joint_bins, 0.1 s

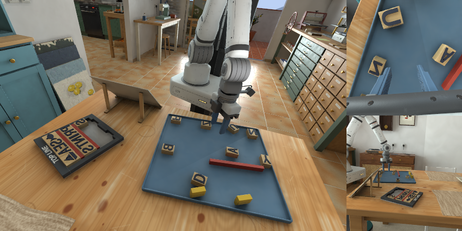R joints -42 22 129 0 29 -104, 352 268 67, 0 0 -100, 56 83 0, 50. Torso joints 422. Base. Camera 865 386 460, -68 -43 -59, -58 81 8

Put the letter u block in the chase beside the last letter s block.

116 127 132 128 125 131 115 128 128 128 128
